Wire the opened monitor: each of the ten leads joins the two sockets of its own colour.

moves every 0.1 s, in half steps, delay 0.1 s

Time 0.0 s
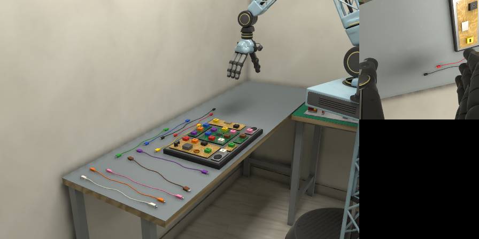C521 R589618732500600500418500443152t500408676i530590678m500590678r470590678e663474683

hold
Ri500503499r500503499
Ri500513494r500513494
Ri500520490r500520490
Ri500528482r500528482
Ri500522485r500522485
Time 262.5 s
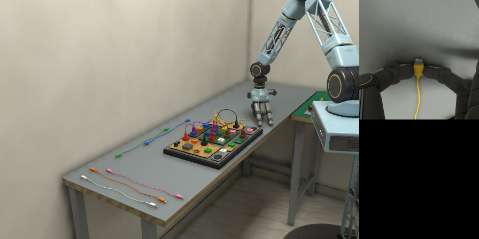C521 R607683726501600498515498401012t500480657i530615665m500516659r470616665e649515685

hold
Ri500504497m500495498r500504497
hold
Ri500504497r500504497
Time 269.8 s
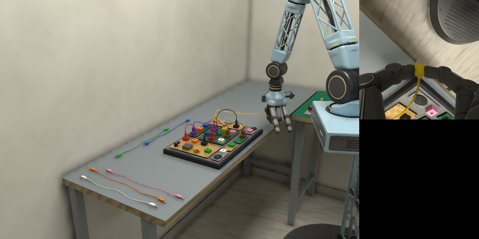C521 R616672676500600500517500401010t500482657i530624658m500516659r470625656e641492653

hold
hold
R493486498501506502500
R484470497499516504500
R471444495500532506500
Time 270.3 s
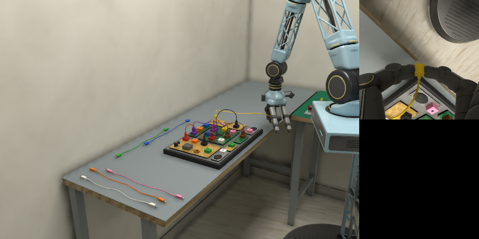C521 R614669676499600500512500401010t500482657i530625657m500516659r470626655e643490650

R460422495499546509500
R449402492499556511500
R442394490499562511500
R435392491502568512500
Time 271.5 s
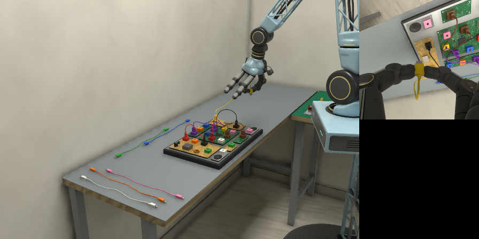C521 R584628672489598517414499450010t500482657i530625657m500516659r470626655e653476609

R462488494506542504500
R462492494508542504500
R463494496508540504500
R463494496507540502500
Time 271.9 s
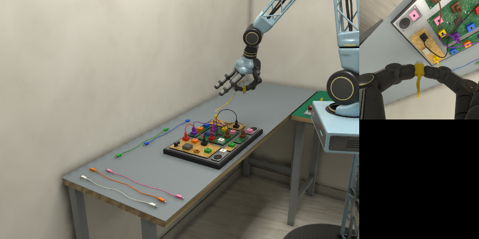C521 R576626671493597525402499478010t500482657i530625657m500516659r470626655e650476609

R460496495507542502500
R458502493508546499500
R456504494508548499500
R456510494508550499500
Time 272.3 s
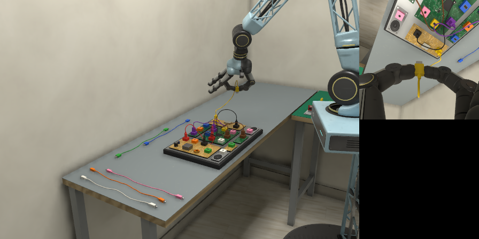C521 R568625670502595531401499511010t500482657i530625657m500516659r470626655e642478612

R451520494508554499500
R449534492510556499500
R456560494508548497500
R469584496506534498500
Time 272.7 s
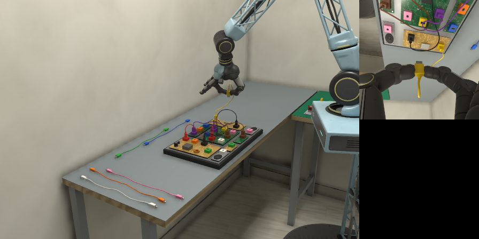C521 R557631669516593533412498548010t500482657i530625657m500516659r470626655e626483617

R485604499504518499500
R493614498e419550534
R499604498500500500500
R503584501
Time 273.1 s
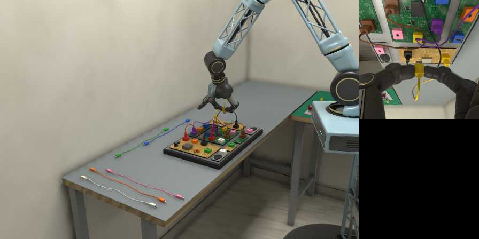C521 R554655668522592533419499558010t500482657i530625657m500516659r470626655e603496626

R502554499
R502530499
hold
R502502499
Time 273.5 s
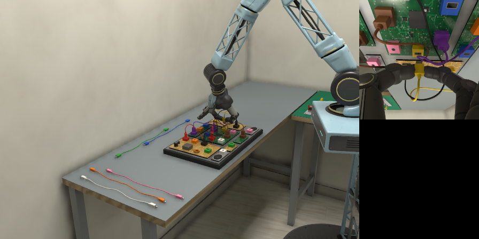C521 R555663668522592533419498558010t500482657i530625657m500516659r470626655e597500627

hold
R500500500
hold
R504498499499500503500
R511498494497500503500
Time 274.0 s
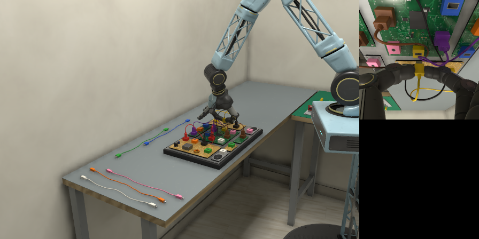C521 R555663668521592533419498558010t500482657i530625657m500516659r470626655e598500627

R514500493498502505500
R514506493498502505500
R509516495
R502522499498500501500
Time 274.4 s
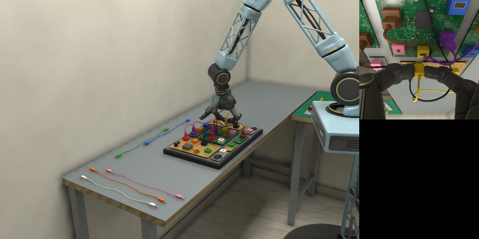C521 R557664667519593531419497559010t500482657i530625657m500516659r470626655e599499627

R498524501
R497518503
R498510501
R498508501
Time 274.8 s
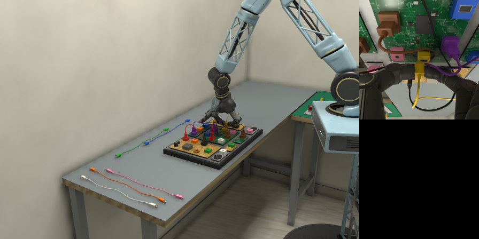C521 R557668667519593530419497559010t500482657i530625657m500516659r470626655e596501628

hold
hold
R499500503
R498498505
R489498510
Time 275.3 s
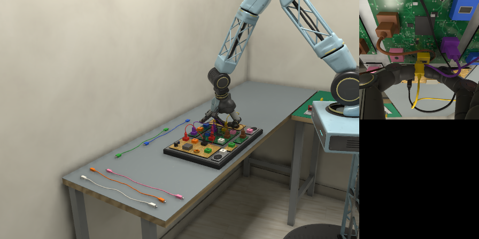C521 R557669667519593530419497559010t500482657i530625657m500516659r470626655e596502628

R479498513
R474500515
R474500515
R483498512
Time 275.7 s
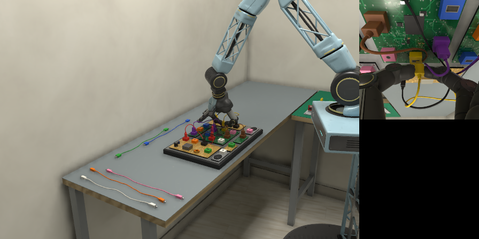C521 R552668670519593530419497559010t500482657i530625657m500516659r470626655e594504630

R492498507
R500498500
R509498495
R518498490
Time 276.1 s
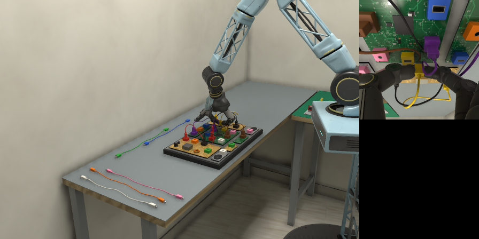C521 R551668671519593530419497559010t500482657i530625657m500516659r470626655e594504630

R521500487e510492499
R517500488
R513500494
hold
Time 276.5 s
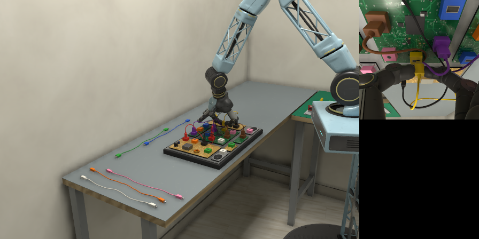C521 R555668669519593531419497559010t500482657i530625657m500516659r470626655e596502630

hold
R500502500
hold
hold
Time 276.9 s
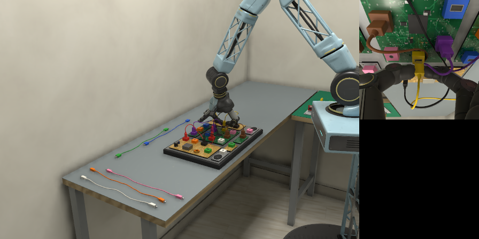C521 R555668669519593530419497559010t500482657i530625657m500516659r470626655e596502630

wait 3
R502502499
R502506499
R500506500
R500504500
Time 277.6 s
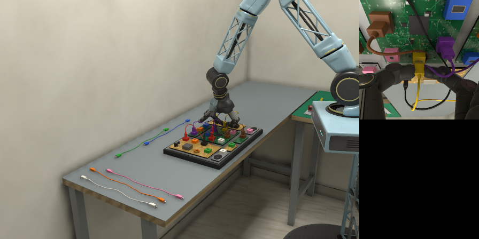C521 R555669669519593531419497559010t500482657i530625657m500516659r470626655e596502630

R500504500
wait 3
R500510500
R501518502
R501522502
